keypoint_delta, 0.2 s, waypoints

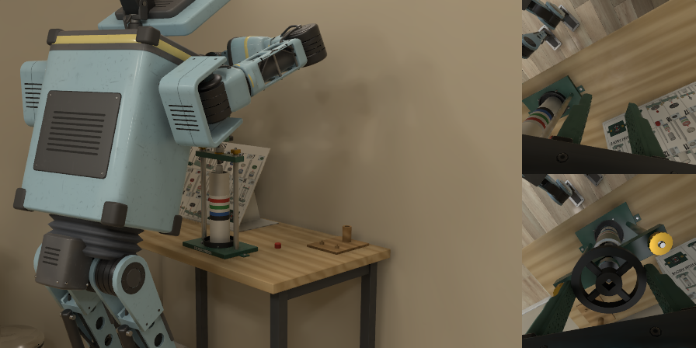R -122 231 2060, 0 100 0, -44 0 90, 83. L -318 261 2211, 0 100 1, -4 -1 100, 42. Base. Camera 570, 0 16 99, 100 0 0

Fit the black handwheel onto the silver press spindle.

R500509500496500509504500491 L500500500 B500500500
